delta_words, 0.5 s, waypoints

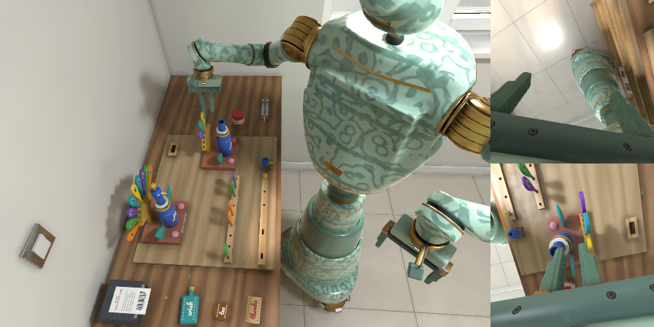R -180 834 880, -2 96 -27, -100 0 7, 20. L 321 740 270, 0 100 0, -70 0 71, 110. Base. Camera 1126, -4 80 60, 100 5 0

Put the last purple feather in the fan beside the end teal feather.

R right 47 down 35 near 100 tipaway 8 tipright 1 open 3 L right 0
